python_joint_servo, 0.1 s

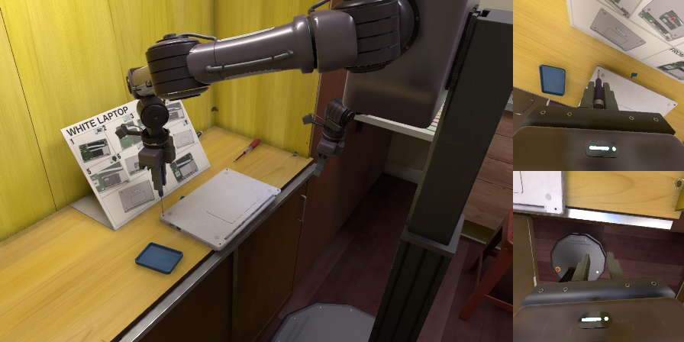R joints -32 38 -20 123 -34 -65 63, 254 -181 843, 17 3 -99, 16 -99 0, 32. L joints 74 31 -101 65 -67 -4 -37, 550 218 891, 0 0 -100, 32 -95 0, 15. Torso joints 863. Base. Camera -107 846 1501, 42 -73 -54, -85 -52 5
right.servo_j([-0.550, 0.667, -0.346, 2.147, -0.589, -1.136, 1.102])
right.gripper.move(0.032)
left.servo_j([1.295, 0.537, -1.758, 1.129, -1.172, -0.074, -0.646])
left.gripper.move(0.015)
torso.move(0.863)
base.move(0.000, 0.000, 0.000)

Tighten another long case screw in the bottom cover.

right.servo_j([-0.549, 0.667, -0.346, 2.145, -0.589, -1.136, 1.102])
left.servo_j([1.256, 0.543, -1.674, 1.117, -1.210, -0.123, -0.326])
left.gripper.move(0.000)
